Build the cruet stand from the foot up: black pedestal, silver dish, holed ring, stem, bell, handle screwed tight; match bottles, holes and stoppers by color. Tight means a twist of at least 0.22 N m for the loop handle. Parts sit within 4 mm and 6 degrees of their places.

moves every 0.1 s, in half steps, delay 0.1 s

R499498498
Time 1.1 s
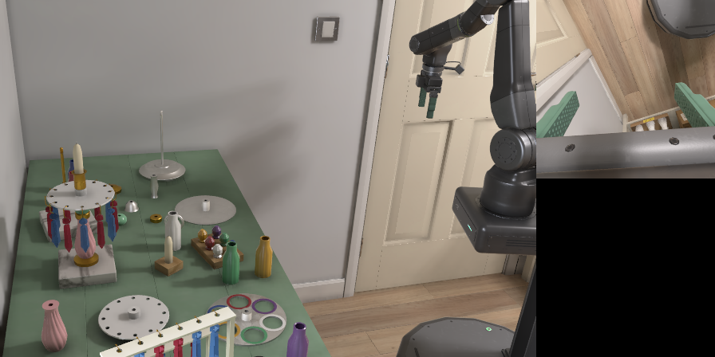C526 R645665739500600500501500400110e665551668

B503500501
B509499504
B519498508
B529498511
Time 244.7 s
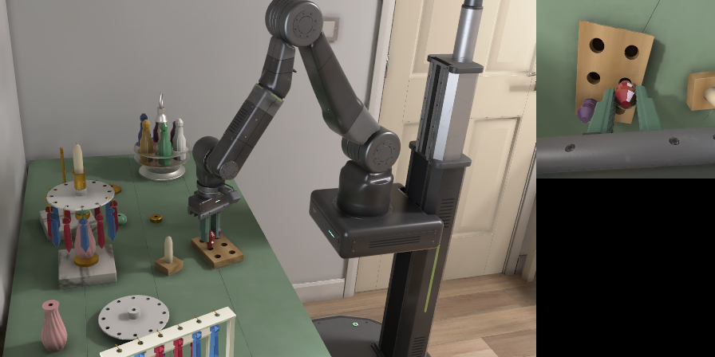C526 R477704585500600500435500424023e524565592

R478414519500502500500
R462410534500504500500
R446408545500504500500
R435410555500506500500
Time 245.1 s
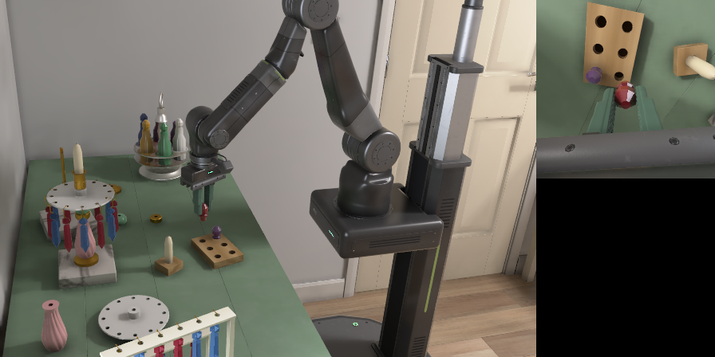C526 R469685591500600500433500426023e531558601

R426410561500506500500
R423410564502506499500
R423412564502506499500
R422412562500506500500
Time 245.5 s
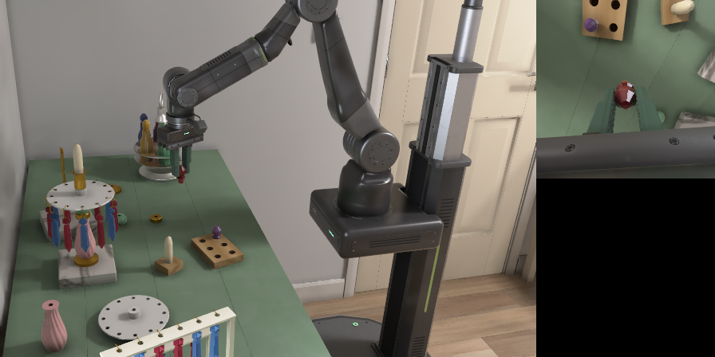C526 R453665604500600500430500429023e531557610

R423412564500506500500
R424416568501506502500
R425426572501506502500
R426442580500506500500
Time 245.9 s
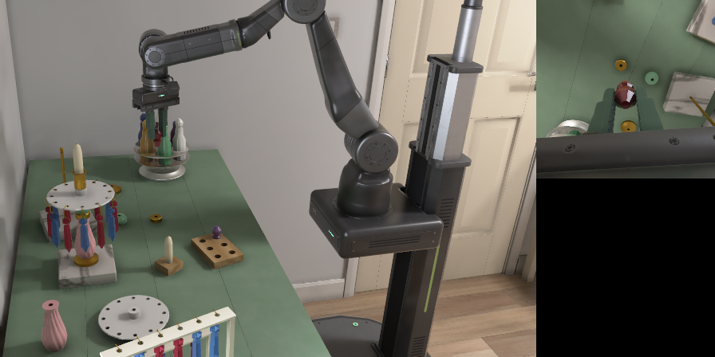C526 R436647619500600500427500432023e524560615

R426458590500506500500
R429476600501506502500
R432490608502506501500
R433496613502506499500
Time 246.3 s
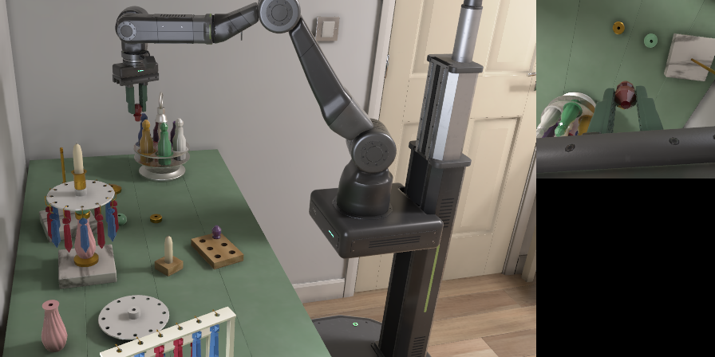C526 R420641640500600500424500435023e510570624

R440500614500506500500
R457500617501506502500
R477498619501506502500
R500496621501506502500
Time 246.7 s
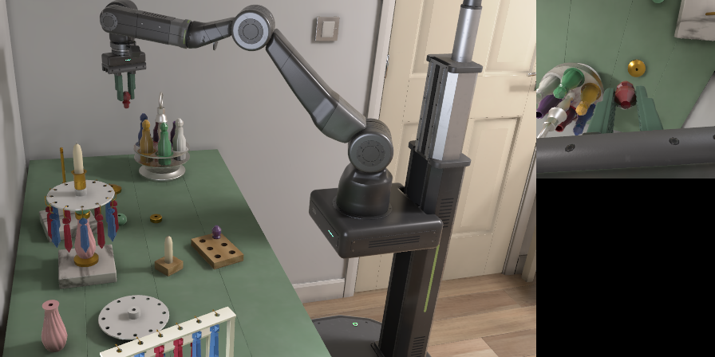C526 R409642666500600500421500439023e497584636

R518498624501506502500
R531498626502506501500
R537498627502506499500
R540500624500506500500
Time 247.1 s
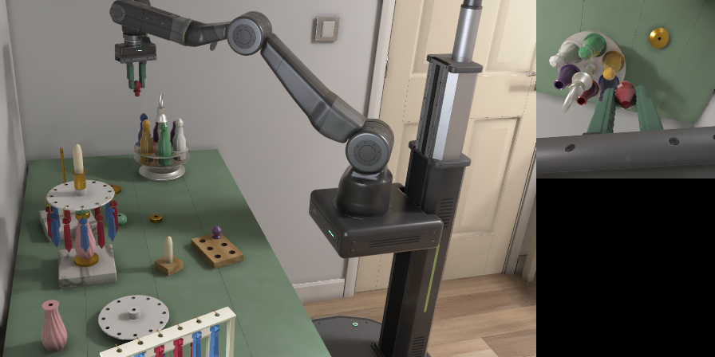C526 R415642694500600500418500443023e497589650

R539506618500506500500
R534522603502506499500
R526544582502506499500
R518568553500506500500
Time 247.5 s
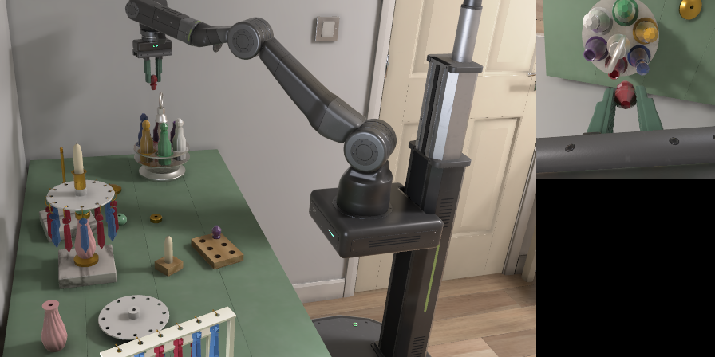C526 R421647717500600500416500446023e497595663

R511582530500506500500
R508580512
R505568503
R502544499501502502500
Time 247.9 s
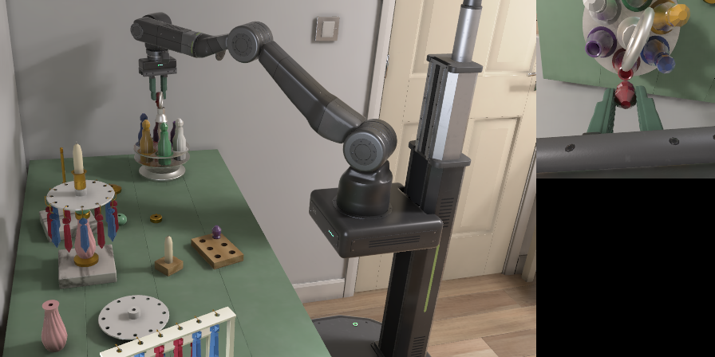C526 R423664721501600500414500449023e497598665

R501524498
hold
R503500497
hold
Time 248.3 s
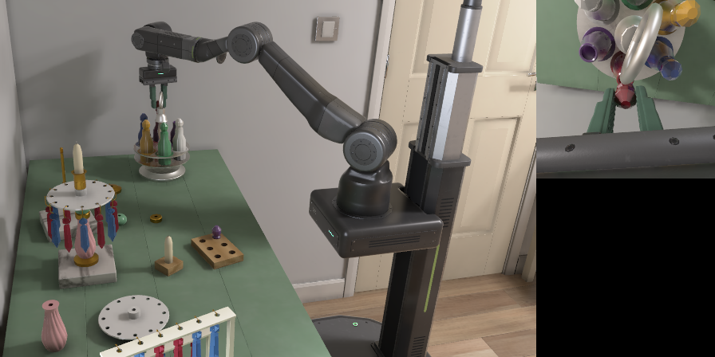C526 R423668721500600500414500450023e496598665

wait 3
R503496497
hold
R503496497
hold
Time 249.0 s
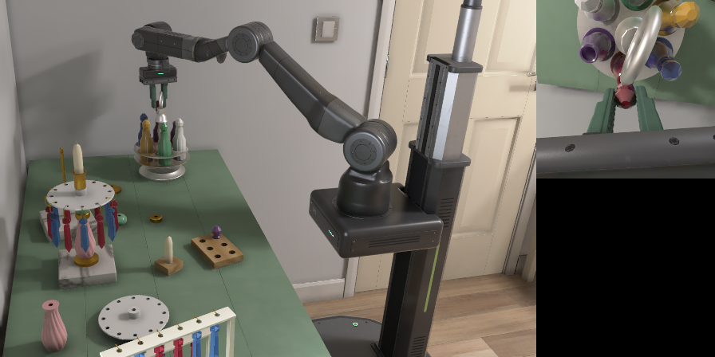C526 R423667721500600500414500450023e497597665

hold
R502502499
R502508499
R502518499
R502524499
